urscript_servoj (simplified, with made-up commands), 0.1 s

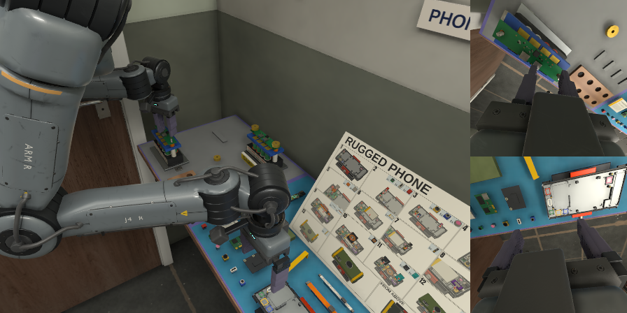R joints -29 -9 17 124 7 -94 -27, 240 -330 926, 0 0 -100, 0 -100 0, 94. L joints -26 14 -16 124 47 -95 4, 262 253 931, 3 1 -100, 49 -87 0, 39. Torso joints 606. Base. Camera 0 -640 1497, 40 69 -60, 86 -51 -2
right: servoj([-0.5109, -0.1640, 0.2996, 2.1712, 0.1236, -1.6374, -0.4637])
right: rq_move(0)
left: servoj([-0.4572, 0.2422, -0.2869, 2.1587, 0.8135, -1.6569, 0.0692])
left: rq_move(149)
set_torso([0.606])
set_base([0.000, 0.000, 0.0000])

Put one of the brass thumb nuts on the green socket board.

left: servoj([-0.4551, 0.2484, -0.2944, 2.1610, 0.8112, -1.6600, 0.0754])
set_base([0.000, 0.000, -0.0003])
